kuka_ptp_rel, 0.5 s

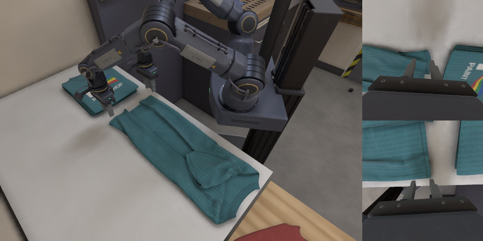R joints -21 61 8 84 -26 50 -8, 469 41 84, -8 5 -100, 81 -57 -10, 36. L joints -1 57 -8 66 -16 58 -120, 604 242 101, -1 1 -100, 81 -58 -1, 36. Torso joints 571. Base. Camera 202 821 756, 9 -65 -75, -99 -15 0

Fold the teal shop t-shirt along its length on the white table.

R: PTP_REL {A1 0.95, A2 2.63, A3 -1.21, A4 0.24, A5 -1.11, A6 -3.53, A7 -0.18}
L: PTP_REL {A1 0.01, A2 7.02, A3 -0.57, A4 -6.24, A5 -0.72, A6 1.58, A7 1.16}
L: GRIP(38.7)
